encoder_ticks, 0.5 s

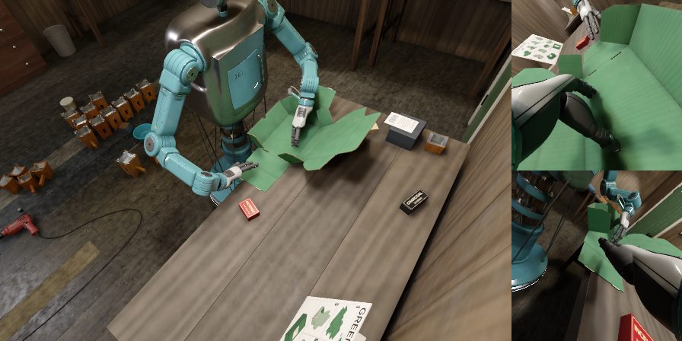R joints -6 36 16 102 87 -92 -84, 321 -327 809, 3 20 -98, 14 97 20, 30, tips 55 104 74, 27 144 97, 5 153 102. L joints 34 28 -54 112 48 -66 -15, 378 27 816, 1 -1 -100, -29 96 -1, 96, tips 15 12 123, 21 -106 124, 4 -106 125. Torso joints 310. Base. Camera 876 -799 1804, -43 45 -79, 79 60 -9
1985,2461,2227,3209,3036,1002,1098,30,55,104,74,27,144,97,5,153,102,2432,2366,1435,3322,2589,1292,1875,96,15,12,123,21,-106,124,4,-106,125,310,0,0,2048

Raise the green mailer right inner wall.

1833,2451,2401,3118,3121,988,945,30,55,103,75,27,143,97,5,153,102,2436,2363,1428,3312,2586,1272,1879,88,15,12,123,21,-106,124,5,-91,127,310,0,0,2048
